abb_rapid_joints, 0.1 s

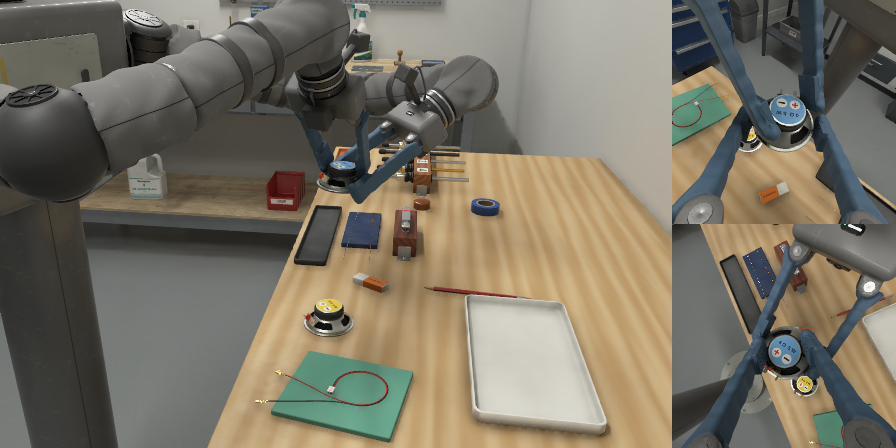R joints 88 8 -76 89 -107 85 -37, 475 187 233, -6 55 -84, 100 5 -4, 43. L joints 67 43 -55 78 -102 137 -135, 479 190 204, -53 -66 -53, -79 62 3, 75. Camera 863 -628 516, -40 83 -39, 90 44 1
T_ROB_R: MoveAbsJ [88.4,8.1,-75.9,89.0,-107.2,85.2,-36.6], vmax, fine, tool0;
T_ROB_R: g_MoveTo 43.2;
T_ROB_L: MoveAbsJ [66.6,43.5,-55.1,77.7,-102.4,137.2,-134.9], vmax, fine, tool0;
T_ROB_L: g_MoveTo 75.4;

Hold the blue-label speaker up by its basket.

T_ROB_R: g_MoveTo 54.4;
T_ROB_L: g_MoveTo 65.6;
